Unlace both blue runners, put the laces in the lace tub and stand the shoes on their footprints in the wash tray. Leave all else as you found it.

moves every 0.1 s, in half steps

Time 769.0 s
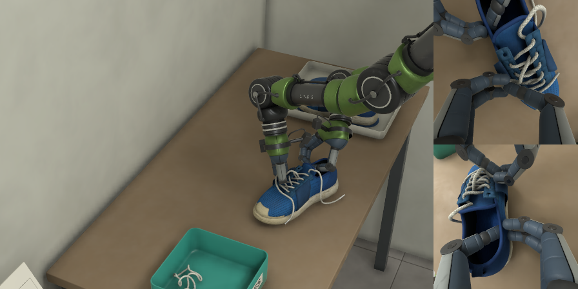C537 R557794615441574468452500587001t500489628i512504628m488508631e652708627 L539790605513597519505518402000t500505627i512497629m488498629e586696559

L501486522530520524500t500487491i500509495m500510494
L502486523534522522500t500488491
L504488523534524522500
L508492523536526521500
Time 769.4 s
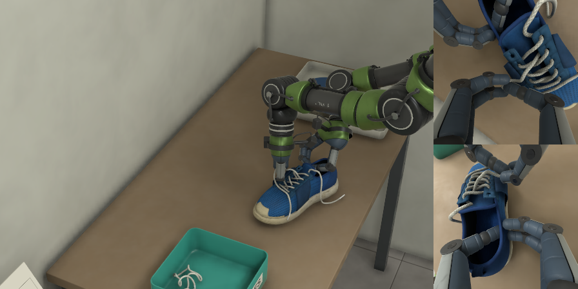C537 R557794615441574468452500587001t500489628i512504628m488508631e652708627 L539788609505594535490535407000t500505627i512497629m488498629e596703550

L513494523535526519500
L516496521536528517500t500487490m500511493
L518496520537528514500i500510494
L519498518536528512500t500486490
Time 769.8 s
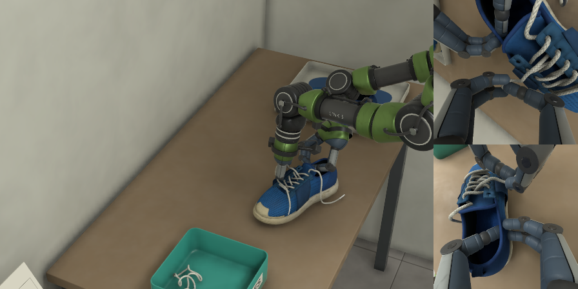C537 R557794615441574468452500587001t500489628i512504628m488508631e652708627 L541788613504585552472551418000t500505627i512497629m488498629e603707542

L521500517535530510500
L518502511530526508500
hold
hold
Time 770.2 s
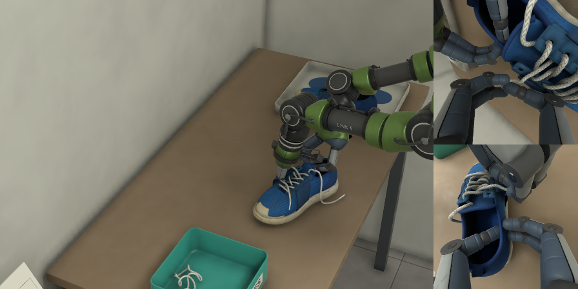C537 R557794615441574468452499587001t500489628i512504628m488508631e652708628 L544788615508578563461560430000t500504627i512497629m488498629e608709537

L503500501
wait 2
Lt500489491i500508495m500509494
Lt500499497i500498499m500498498
Lt500512501i500488501m500486501
Lt500514502i500485502
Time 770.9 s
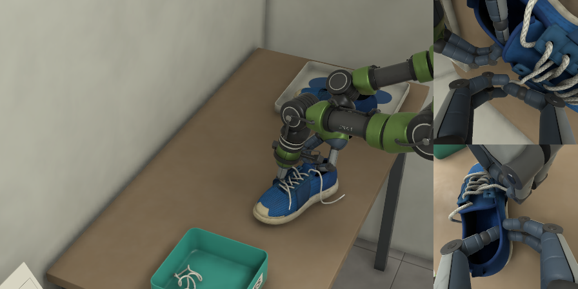C537 R557794615441574468452500587001t500489628i512504628m488508631e652708627 L544788615508577564460561432000t500505627i512497628m488497629e608709537

Lt500518503i500482503m500485502
Lt500515502i500487502m500487501
Lt500512501i500495500m500493500
Lt500508501m500497500
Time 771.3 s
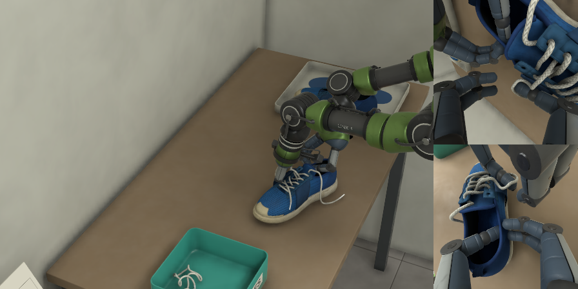C537 R557794615441574468451499587000t500489628i512504628m488509631e653708627 L544787615508577564460561432028t500523629i512478631m488479631e608709537

Lt500505501i500502500m500501500
Lt500502501m500501500
L502496490
L501482478t500500502
L499470468499506498500t500499502
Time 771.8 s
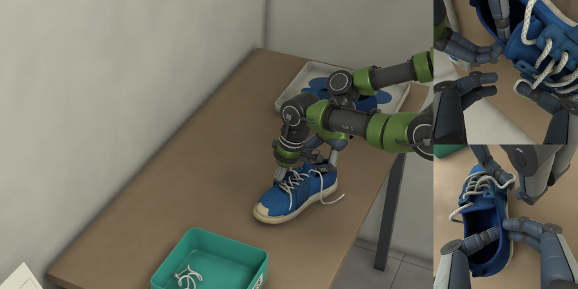C537 R557794615441574468451499587000t500489628i512504628m488509631e653708627 L544787615508577564460561432029t500526629i512480631m488480630e609709536

L497464464495514498500t500497501
L497466464489524496500t500496499
L497472464483532497500t500496499
L497476464480538496500
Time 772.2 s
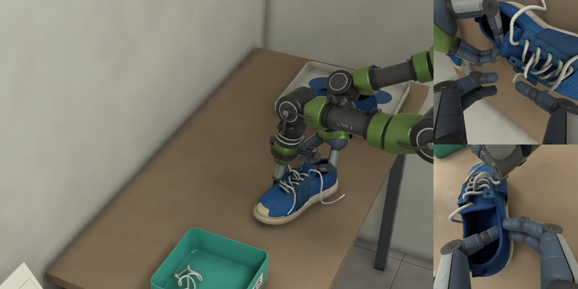C537 R557794615441574468451499587000t500489628i512504628m488509631e652708627 L544781608515579559453558433026t500523630i512480631m488480630e609709535

L497480464479542496500
L497480464479544496500
L498480466479544496500
L498480466478544495500
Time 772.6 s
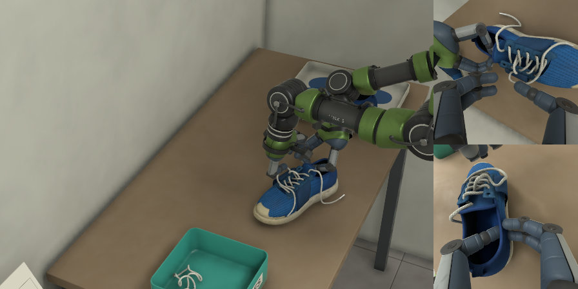C537 R557794615441574468451500587000t500489628i512504628m488509631e652708627 L543778602529585544439552440024t500521630i512480631m488480630e606708537

L498480466478544495500
L498482472480538496500
hold
L500494491
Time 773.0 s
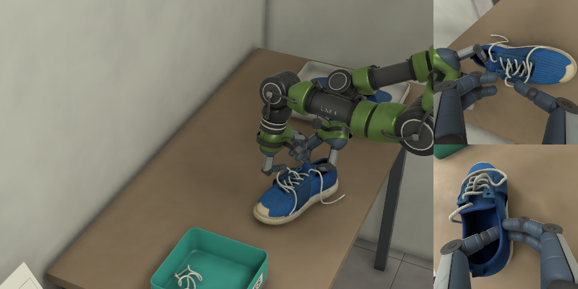C537 R557794615441574468452500587001t500489628i512504628m488509631e652708628 L543776597539588528429548448024t500521630i512480631m488480630e602707539

hold
hold
hold
L506518493485506500500t500495500i500504500m500504500
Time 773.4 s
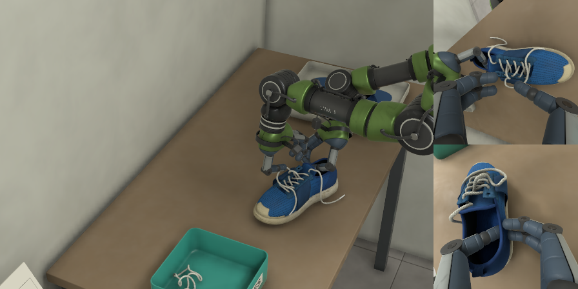C537 R557794615442574467452500587001t500489628i512504628m488509631e652708628 L543775597539588526428547449024t500521630i512480631m488480630e602707539

L509536485470512501500i500505500m500505500
L513550481459516501500t500494500i500505500
L513552481457516502500i500504500m500505500
L517544488463514501500t500495498i500503499m500503499
